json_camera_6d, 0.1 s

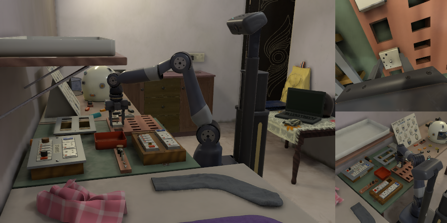R -258 58 1566, -1 97 25, 96 -6 27, 48. Base. Camera 462, 1 -97 -25
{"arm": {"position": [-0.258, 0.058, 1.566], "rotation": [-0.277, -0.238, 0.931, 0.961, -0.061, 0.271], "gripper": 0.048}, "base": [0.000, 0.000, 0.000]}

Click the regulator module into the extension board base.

{"arm": {"position": [-0.259, 0.056, 1.565], "rotation": [-0.277, -0.239, 0.931, 0.961, -0.059, 0.271], "gripper": 0.038}, "base": [0.000, 0.000, 0.000]}
